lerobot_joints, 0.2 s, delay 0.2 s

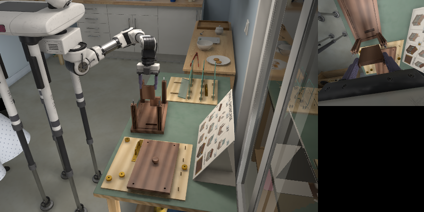R joints -57 101 73 117 68 91 24, 653 -60 285, 1 -18 -98, 100 6 0, 67. Torso joints 652. Base. Camera 963 -1249 965, -18 82 -55, 98 20 -1
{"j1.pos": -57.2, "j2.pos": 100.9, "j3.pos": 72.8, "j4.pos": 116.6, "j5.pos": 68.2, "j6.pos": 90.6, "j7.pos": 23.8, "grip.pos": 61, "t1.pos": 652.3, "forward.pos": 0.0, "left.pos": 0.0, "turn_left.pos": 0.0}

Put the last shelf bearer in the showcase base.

{"j1.pos": -60.5, "j2.pos": 96.9, "j3.pos": 78.7, "j4.pos": 119.2, "j5.pos": 74.4, "j6.pos": 87.3, "j7.pos": 24.7, "grip.pos": 52, "t1.pos": 652.3, "forward.pos": 0.1, "left.pos": -0.1, "turn_left.pos": 0.0}
